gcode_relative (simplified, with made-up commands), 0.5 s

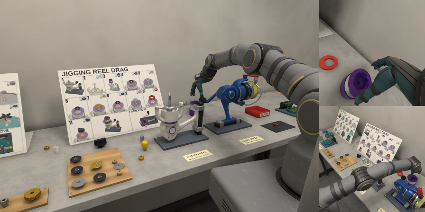R 725 -21 96, 0 0 -100, 100 9 0, 81, tips 13 -10 103, 20 89 104, 5 89 106. Base. Camera -198 400 390, 92 -22 -33, -23 -97 -1

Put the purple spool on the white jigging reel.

G91 G1 X-3.0 Y-0.1 Z-18.9
